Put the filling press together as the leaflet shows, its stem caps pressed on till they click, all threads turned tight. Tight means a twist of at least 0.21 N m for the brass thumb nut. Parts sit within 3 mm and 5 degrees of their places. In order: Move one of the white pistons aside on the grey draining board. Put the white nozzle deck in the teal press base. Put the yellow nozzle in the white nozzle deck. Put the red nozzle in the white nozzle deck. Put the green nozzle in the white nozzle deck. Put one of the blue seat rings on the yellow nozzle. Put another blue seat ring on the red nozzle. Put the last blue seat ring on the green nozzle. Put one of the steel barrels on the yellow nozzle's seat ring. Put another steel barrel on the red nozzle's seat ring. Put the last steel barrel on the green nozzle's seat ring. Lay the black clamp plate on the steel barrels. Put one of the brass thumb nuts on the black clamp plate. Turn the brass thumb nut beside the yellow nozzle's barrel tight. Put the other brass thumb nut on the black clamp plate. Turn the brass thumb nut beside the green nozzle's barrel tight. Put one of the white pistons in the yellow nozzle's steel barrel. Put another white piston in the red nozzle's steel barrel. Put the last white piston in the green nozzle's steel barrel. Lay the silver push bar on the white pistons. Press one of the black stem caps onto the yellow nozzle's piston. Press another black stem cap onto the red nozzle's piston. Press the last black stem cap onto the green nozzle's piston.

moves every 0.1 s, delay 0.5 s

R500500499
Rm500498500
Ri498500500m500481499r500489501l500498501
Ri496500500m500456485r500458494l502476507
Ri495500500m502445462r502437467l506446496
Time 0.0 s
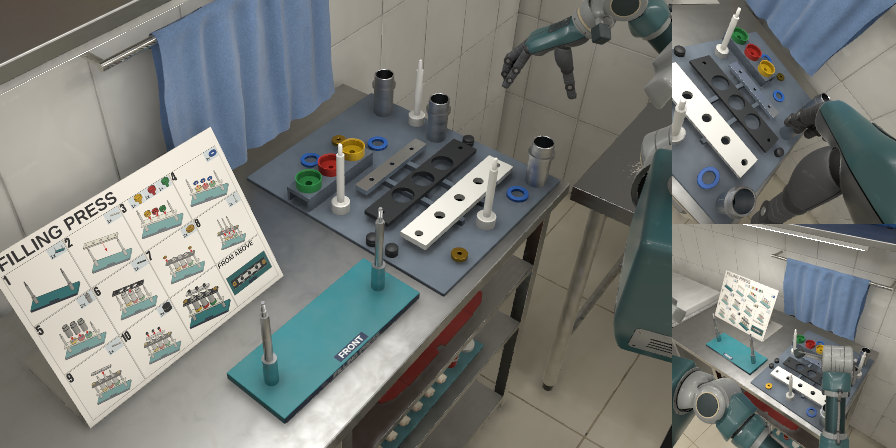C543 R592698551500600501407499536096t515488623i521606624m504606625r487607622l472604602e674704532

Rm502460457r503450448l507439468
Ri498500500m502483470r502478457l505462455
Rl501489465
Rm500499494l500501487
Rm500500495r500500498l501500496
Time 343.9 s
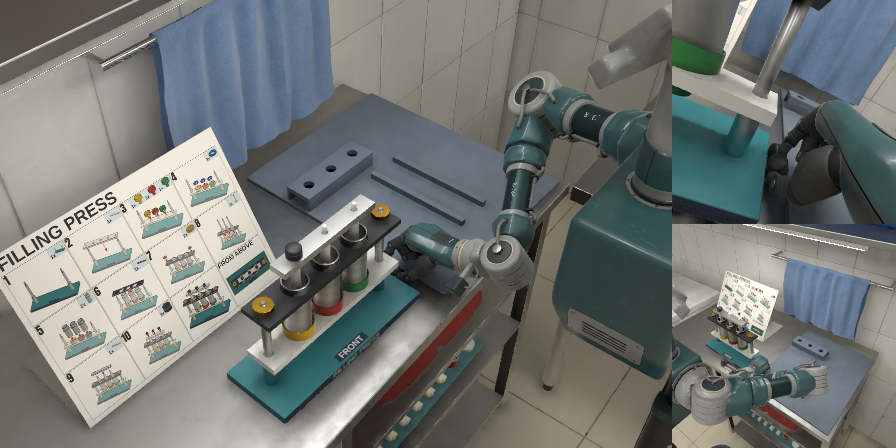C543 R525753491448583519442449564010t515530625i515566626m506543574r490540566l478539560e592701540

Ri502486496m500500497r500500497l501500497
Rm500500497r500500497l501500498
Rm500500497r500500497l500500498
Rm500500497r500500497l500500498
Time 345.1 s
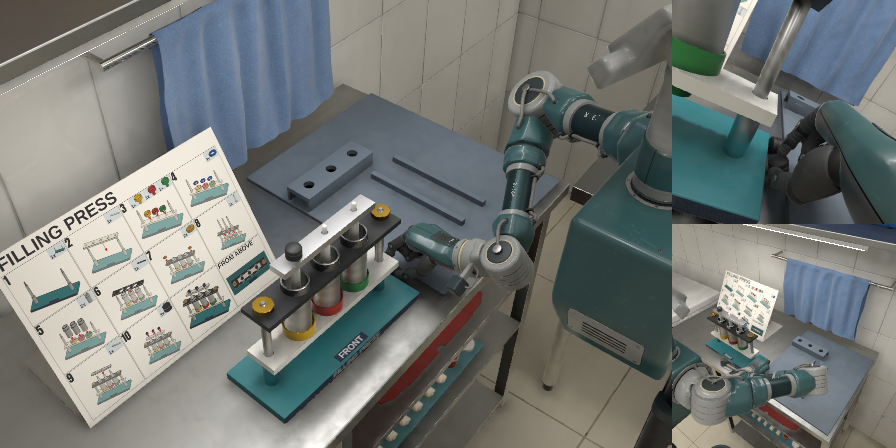C543 R525753491448583519442449564005t515534624i515563625m507544566r491541558l479540553e592701540

Rt500498500i500502500
Rt500498500i500502500
Rt500494500i500505500m500500501r500500501l500499501
Rt500492500i500507500m500500502r500499504l500500502
Rm500500506l500500502
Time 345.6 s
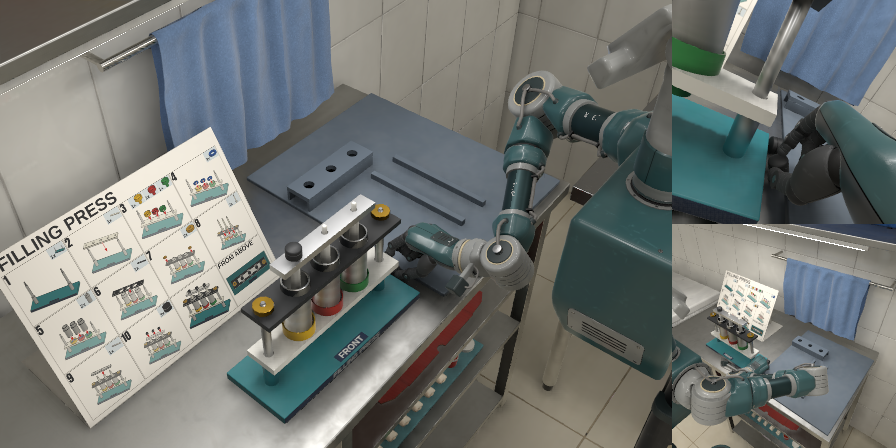C543 R525753491448583519442449564007t516533624i515565625m507544565r491541558l479541553e592701540

Ri500501500m500500506r499500504l500500502
R500499499t500497501m500500505r499501503
R499499500497499496500t499497501r500500502l500500502
R498499502494498491500t499497501r500500502
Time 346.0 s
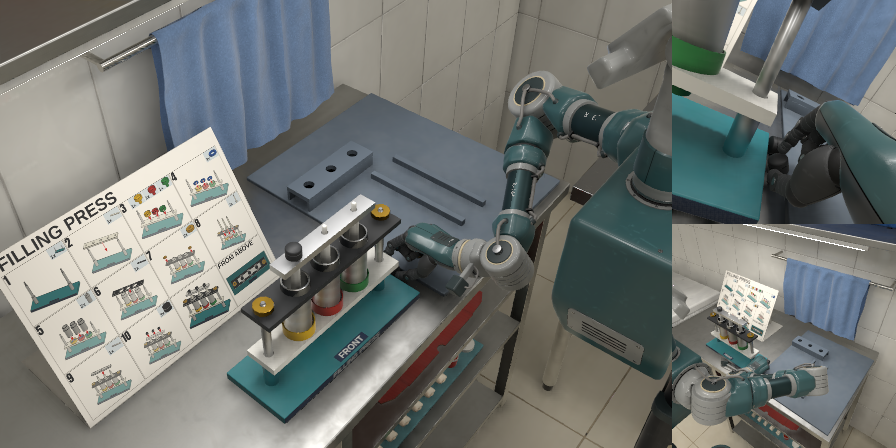C543 R525753491448583519442449564011t516530624i515568625m507544566r491541559l478540553e592701540

R498499503492498488500t499496500l500500502
R498500503492498488500t499497500
R498500502492498488500r500500501e506481507
R498501502492499488500t500500501
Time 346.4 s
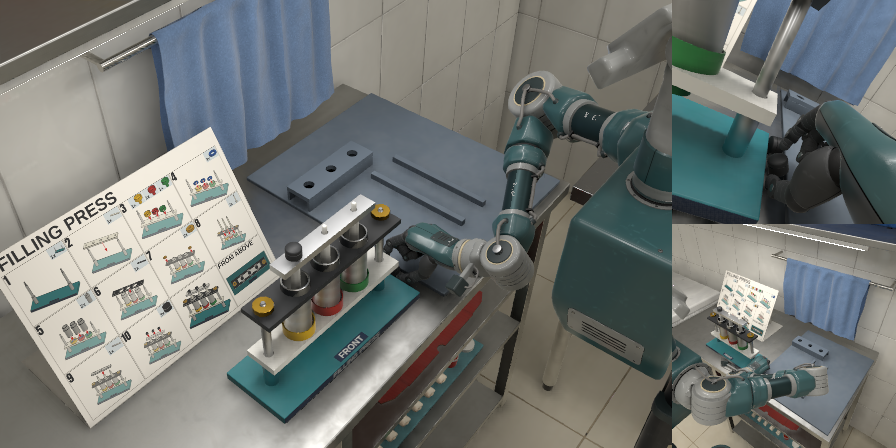C543 R525753491448584518442450564018t516524624i515572625m507543573r490540564l478540556e592700540

R497501502492499488500t500501500l501499501
R498502501492498488500
R499501500495499492500
hold
